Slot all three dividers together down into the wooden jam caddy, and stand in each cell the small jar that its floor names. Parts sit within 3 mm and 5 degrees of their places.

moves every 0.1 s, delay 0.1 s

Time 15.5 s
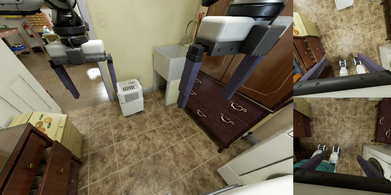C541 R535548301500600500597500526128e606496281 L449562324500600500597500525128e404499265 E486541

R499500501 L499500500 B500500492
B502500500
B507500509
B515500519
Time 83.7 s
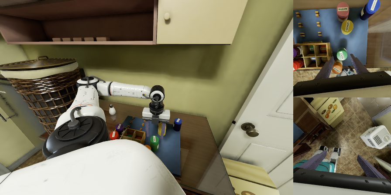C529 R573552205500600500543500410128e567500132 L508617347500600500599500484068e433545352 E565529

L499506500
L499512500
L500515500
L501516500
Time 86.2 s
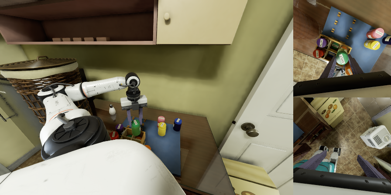C529 R573552205500600500543500410128e567500132 L476606361500600500593500536048e407548331 E565529

L472506512500486500500
L482508508501491501500
L492505504501496501500
hold
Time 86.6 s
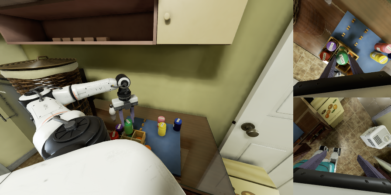C529 R573552205500600500543500410128e567500132 L467610364500600500587500550048e403548325 E565529

hold
L501505500e500505500
L501513500
L501521500
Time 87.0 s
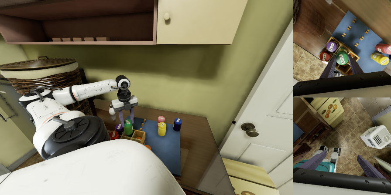C529 R573552205500600500543500410128e567500132 L467613365500600501587500549048e403549325 E565529

L500524499
L500521499
L500516500
L500511500
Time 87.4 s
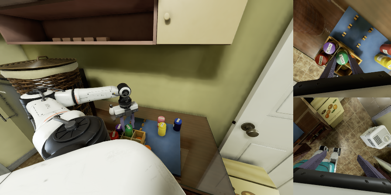C529 R573552205500600500543500410128e567500132 L467622364500600500587500549048e403548326 E565529

L500509500500500500519
hold
hold
hold
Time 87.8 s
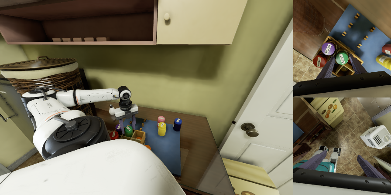C529 R573552205500600500543500410128e567500132 L467625365500600500587500549067e403548326 E565529

hold
hold
L500490500e500504499
L502481501
L510478503
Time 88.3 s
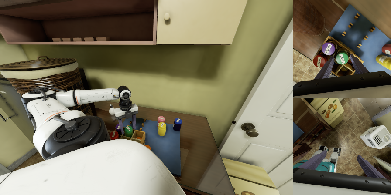C529 R573553205500600500543500410128e567500132 L467622365500600501587500549067e403549326 E565529

L521480505
L534487508
L545496511e533498536
L550500513e539498537
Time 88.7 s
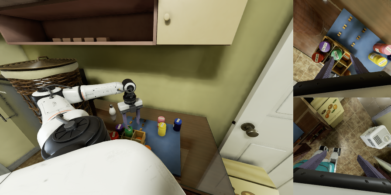C529 R573553205500600500543500410128e567501132 L478615367500600500587500549067e413548338 E565529

L551500513e542497534
L551500513
L551500513
L551500513
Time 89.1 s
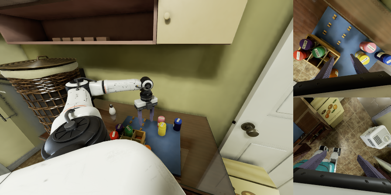C529 R573552205500600500543500410128e567500132 L501615373499600500587501549067e432545351 E565529

L551500513
L551500513
L551500513e549496510
L550501513e550493506
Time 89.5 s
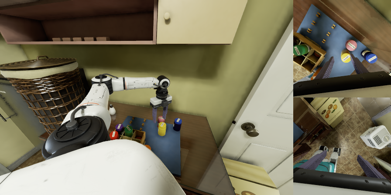C529 R573552205500600500543500410128e567500132 L523615379499600500587501549067e454544358 E565529

L550501513e551496504
L550501513e552500500
L546503511e548500496
L535504509
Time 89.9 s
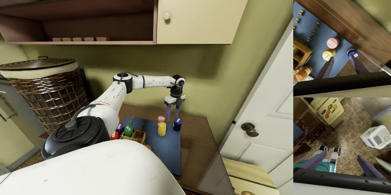C529 R573552205500600500543500410128e567500132 L545616385499600500587501549067e477543359 E565529

L523503507
L511502504
hold
hold
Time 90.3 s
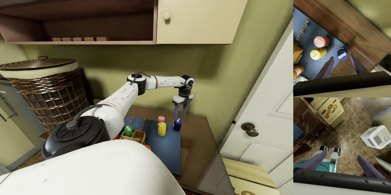C529 R573552205500600500543500410128e567500132 L553617387499600500587501549067e484543357 E565529

hold
L500500500
L500501500
L500506500
